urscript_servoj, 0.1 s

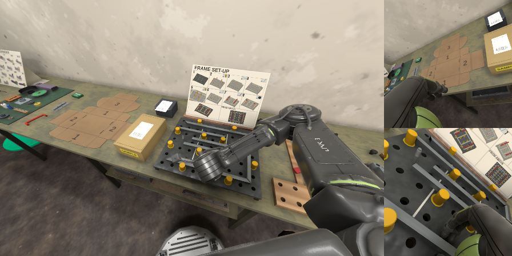R joints 83 31 -108 134 45 -103 131, 353 -118 876, -4 0 -100, 90 -44 -3, 24, tips 15 27 124, 24 66 125, 7 66 125, -10 41 58, -22 40 52. L joints 74 108 -34 120 104 -86 20, 302 432 1179, 0 0 -100, -100 0 0, 96, tips 15 12 123, 21 -106 124, 4 -106 125, -13 -107 122, -28 -104 102. Torso joints 419. Base. Head -10 45. Camera 101 -12 1391, 70 -13 -71, -18 -98 0
servoj([1.4546, 0.5436, -1.8894, 2.3388, 0.7851, -1.7998, 2.2894]) # right
rq_move(191) # right
set_thumb([0.015, 0.027, 0.124]) # right
set_index([0.024, 0.066, 0.125]) # right
set_middle([0.007, 0.066, 0.125]) # right
set_ring([-0.010, 0.041, 0.058]) # right
set_little([-0.022, 0.040, 0.052]) # right
servoj([1.2837, 1.8788, -0.5953, 2.1014, 1.8146, -1.5026, 0.3428]) # left
rq_move(0) # left
set_thumb([0.015, 0.012, 0.123]) # left
set_index([0.021, -0.106, 0.124]) # left
set_middle([0.004, -0.106, 0.125]) # left
set_ring([-0.013, -0.107, 0.122]) # left
set_little([-0.028, -0.104, 0.102]) # left
set_torso([0.419])
set_base([0.000, 0.000, 0.0000])
set_head([-0.1762, 0.7841])

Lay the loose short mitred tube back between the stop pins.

rq_move(188) # right
set_middle([0.007, 0.068, 0.125]) # right
set_ring([-0.010, 0.040, 0.062]) # right
set_little([-0.021, 0.038, 0.056]) # right
set_base([0.000, 0.000, -0.0001])
set_head([-0.1751, 0.7843])
